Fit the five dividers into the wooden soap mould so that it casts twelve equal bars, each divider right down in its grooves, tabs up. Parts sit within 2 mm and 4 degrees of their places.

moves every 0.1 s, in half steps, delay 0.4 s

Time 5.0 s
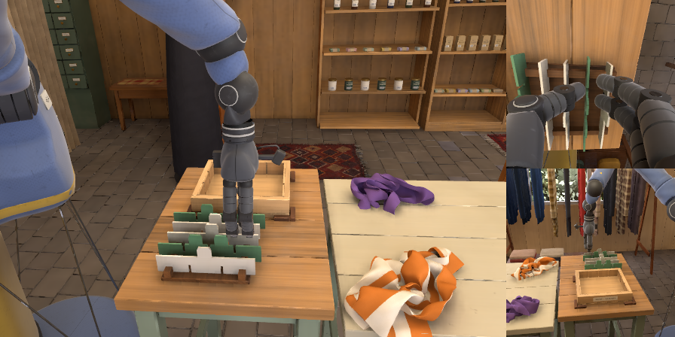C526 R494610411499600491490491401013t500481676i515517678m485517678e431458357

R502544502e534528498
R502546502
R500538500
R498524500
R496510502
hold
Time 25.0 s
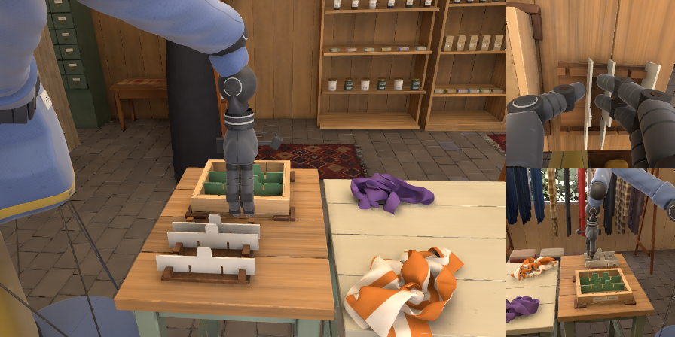C526 R494612431500600492490492401014t500481676i515517678m485517678e448484350

R498496502
hold
hold
hold
R500496502
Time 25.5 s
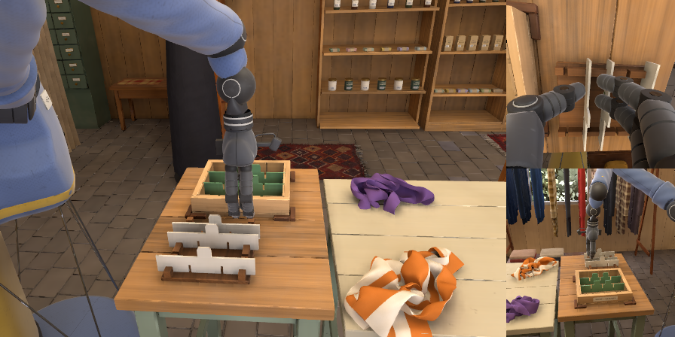C526 R494612431501600491490491401014t500481676i515517678m485517678e448483350

hold
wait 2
R496514500
R496530500
R496538500500500502500
R496538502
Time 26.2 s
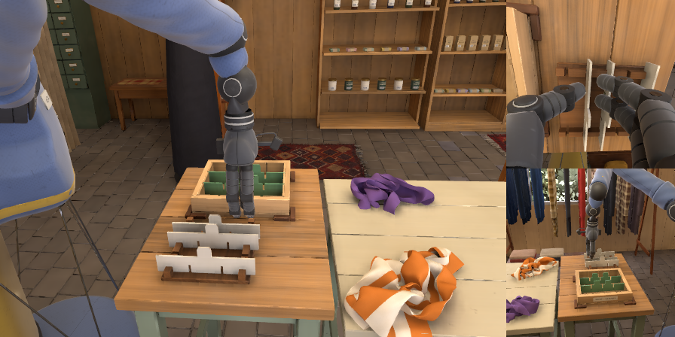C526 R495612431501600491490491401014t500481676i515517678m485517678e448483350

R496530502
R496520502
R498510500
hold
hold
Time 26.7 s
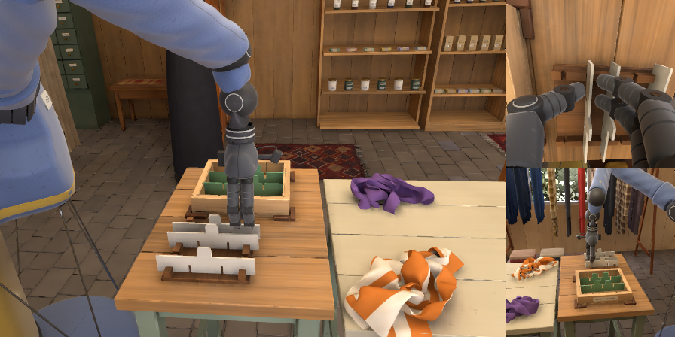C526 R494620431500600491490491401014t500481676i515517678m485517678e452486351

hold
Rt500504500i500495500m500496500
hold
Ri500495500m500495500
Rt500504500i500495500m500495500
Rt500504500i500495500m500495500
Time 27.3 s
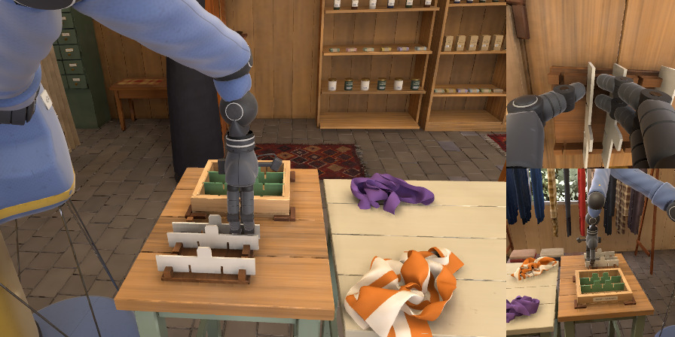C526 R494624431500600491490491401014t500481676i515517678m485517678e453488351

Ri500495500m500495500
Rt500499500i500499500m500499500
Rt500508496i500493497m500494497
Rt500517492i500487494m500488494
Rt500524488i500482491m500483492
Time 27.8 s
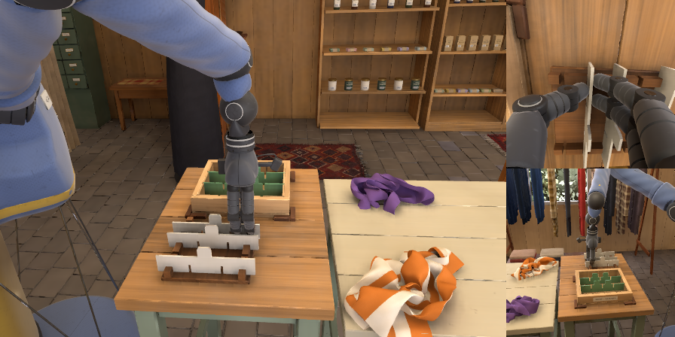C526 R494624431500600491490491401002t500487676i515511678m485511678e453488351

hold
Rm500483492
hold
hold
R496478502
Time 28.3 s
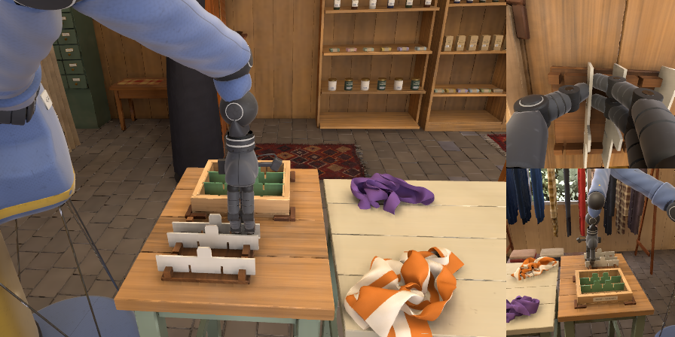C526 R494624431500600491490491401000t500489676i515509678m485509677e453488351

R496456502
R498430502
R498414504498502500500
R502416514498514500500e472428528
R506430528500530502500e485422546
R508460540500546504500
R512486544500554504500
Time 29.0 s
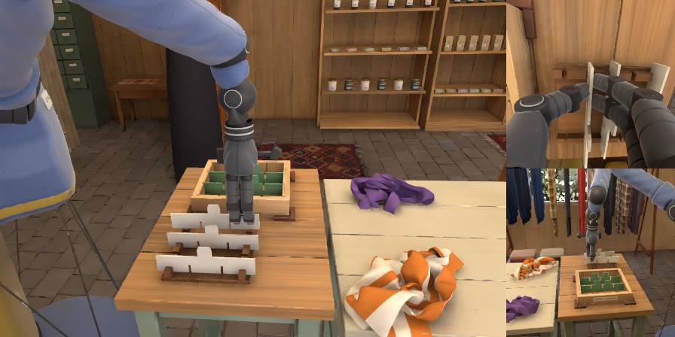C526 R494615431500600491490492401000t500489676i515509678m485509677e449484350

R515498546500556502500
R513496546502556502500
R511496548502556502500
R511496548502556502500
R511496548502556502500
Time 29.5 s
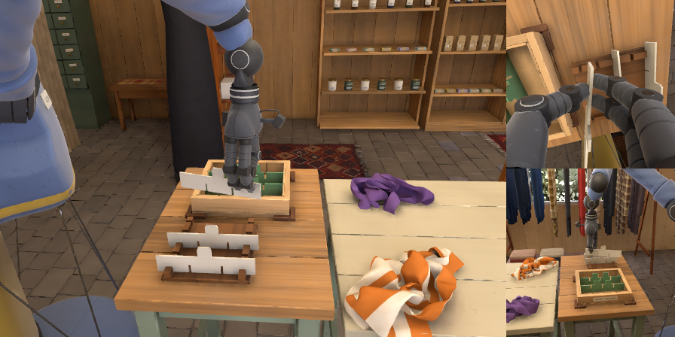C526 R496601439496600491459490409000t500489676i515509678m485509677e449469361

R513496546502558500500
R511498546502556500500
R511498546504556502500
R511498546504556502500
R511500544504554500500
